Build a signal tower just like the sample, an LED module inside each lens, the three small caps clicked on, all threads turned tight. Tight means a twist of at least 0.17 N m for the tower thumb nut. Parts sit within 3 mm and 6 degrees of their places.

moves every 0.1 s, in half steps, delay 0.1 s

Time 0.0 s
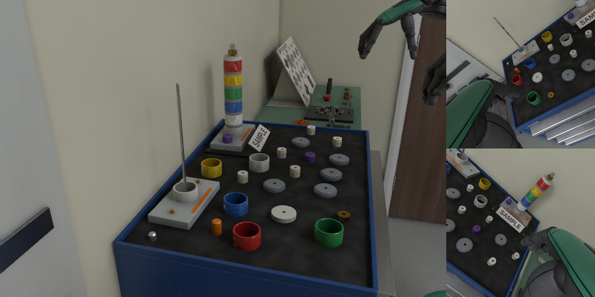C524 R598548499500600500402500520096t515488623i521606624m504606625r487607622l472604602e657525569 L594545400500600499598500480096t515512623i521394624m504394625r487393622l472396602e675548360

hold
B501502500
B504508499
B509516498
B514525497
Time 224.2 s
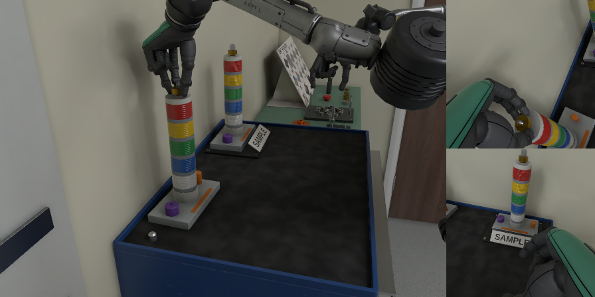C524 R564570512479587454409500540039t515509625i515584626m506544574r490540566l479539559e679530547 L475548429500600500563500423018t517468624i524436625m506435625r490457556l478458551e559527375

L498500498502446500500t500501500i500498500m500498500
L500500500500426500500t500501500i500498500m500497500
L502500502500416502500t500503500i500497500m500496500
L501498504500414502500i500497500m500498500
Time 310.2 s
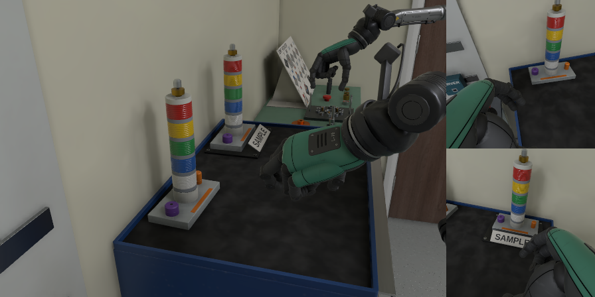C524 R564570511479587454409500540039t515509625i515584626m506544574r490540566l479539559e679531547 L527570376506587550599501487063t515492625i524415625m506415625r490460566l479461560e616532298

hold
hold
hold
hold
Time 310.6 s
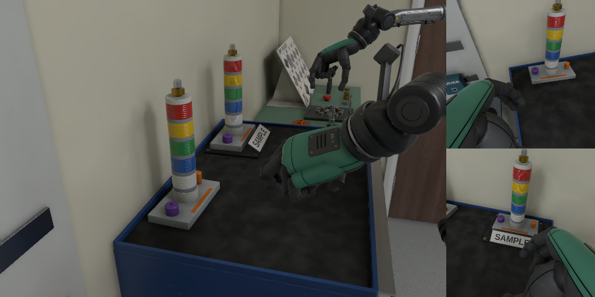C524 R564570511479587454409500540039t515509625i515584626m506544574r490540566l479539559e679531547 L527570375506587550599501487063t515492625i524415625m506415625r490460566l479461560e616532298

hold
hold
hold
hold
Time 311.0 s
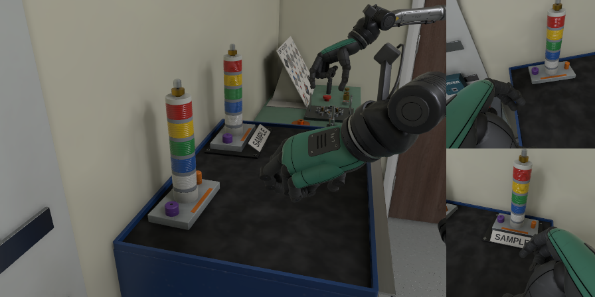C524 R564570511479587454409500540039t515509625i515584626m506544574r490540566l479539559e679531547 L527570375506587550599501487063t515492625i524415625m506415625r490460566l479461560e616532298

hold
hold
hold
hold
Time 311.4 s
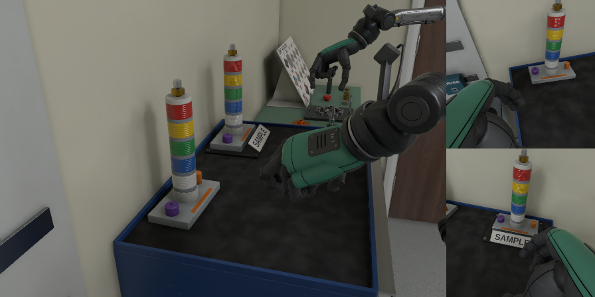C524 R564570511479587454409500540039t515509625i515584626m506544574r490540566l479539559e679531547 L527570375506587550599501487063t515492625i524415625m506415625r490460566l479461560e616532298

done
